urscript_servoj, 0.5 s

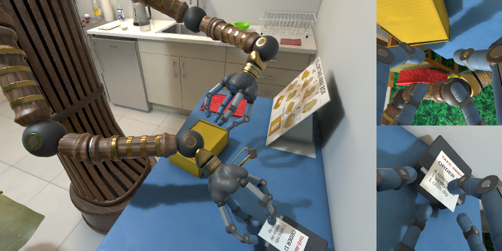R joints 42 33 -71 79 -21 -50 153, 918 -303 863, 84 -27 -47, -31 -95 0, 95, tips 0 -58 179, 30 0 179, 0 57 179, -30 0 179. L joints 21 63 -76 63 105 -82 -129, 723 -58 978, -35 -62 -71, 86 9 -50, 64, tips 0 42 179, 42 0 179, 0 -42 179, -42 0 179. Torso joints 423. Base. Camera 858 -623 1408, -32 71 -62, 92 39 -3
servoj([0.7376, 0.5709, -1.2305, 1.3709, -0.3731, -0.8772, 2.6740]) # right
rq_move(131) # right
set_thumb([0.000, -0.058, 0.179]) # right
set_index([0.030, 0.000, 0.179]) # right
set_middle([0.000, 0.057, 0.179]) # right
set_ring([-0.030, 0.000, 0.179]) # right
servoj([0.3682, 1.1036, -1.3313, 1.1038, 1.8277, -1.4377, -2.2486]) # left
rq_move(171) # left
set_thumb([0.000, 0.042, 0.179]) # left
set_index([0.042, 0.000, 0.179]) # left
set_middle([0.000, -0.042, 0.179]) # left
set_ring([-0.042, 0.000, 0.179]) # left
set_torso([0.423])
set_base([0.000, 0.000, 0.0000])

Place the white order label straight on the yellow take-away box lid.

servoj([0.6829, 0.5685, -1.1520, 1.3148, -0.3801, -0.8362, 2.6537]) # right
